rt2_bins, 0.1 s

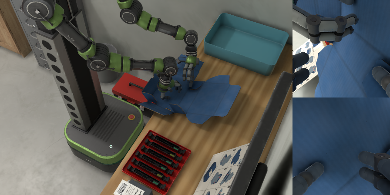R 509 73 32, 18 35 -92, 42 82 39, 45, tips 0 -32 146, 12 31 146, -12 31 146. L 560 154 74, 31 -88 -37, 9 41 -91, 83, tips 0 50 145, 12 -50 146, -12 -50 147. Base. Camera 1010 -933 1522, -33 49 -80, 86 50 -5

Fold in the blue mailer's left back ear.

0 128 128 128 128 128 128 135 128 128 128 128 128 128 128 128 128 123 135 139 130 129 130 84 128 128 128 128 128 128 128 128 128 128 128 128
